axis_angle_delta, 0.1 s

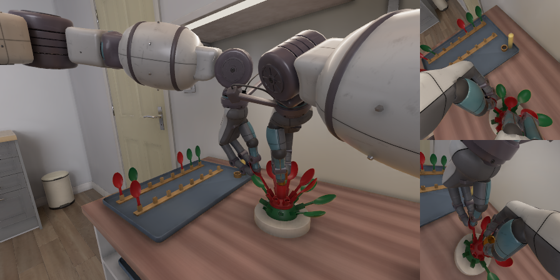R 784 51 134, 0 0 -100, 93 37 1, 17, tips 21 39 153, 33 75 155, 9 78 154. L 784 128 127, 9 -49 -87, -9 -87 48, 0, tips 22 -50 152, 34 -63 155, 10 -63 154. Base. Camera 348 -147 323, 70 68 -23, 68 -73 -7

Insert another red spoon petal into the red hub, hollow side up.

right position: 0.0 0.0 -0.4; rotation: -0.30 0.95 0.12 0.3; gripper: 0.2; thumb: 0.0 1.5 -0.4; index: -0.1 -0.6 -0.2; middle: 0.0 -0.7 -0.2
left position: -0.1 -0.5 -0.5; rotation: -0.37 0.92 -0.14 0.1; gripper: 0.0; thumb: 0.3 -2.2 -0.9; index: -0.4 1.2 -0.5; middle: -0.2 1.0 -0.5
base: 0.0 0.0 0.0
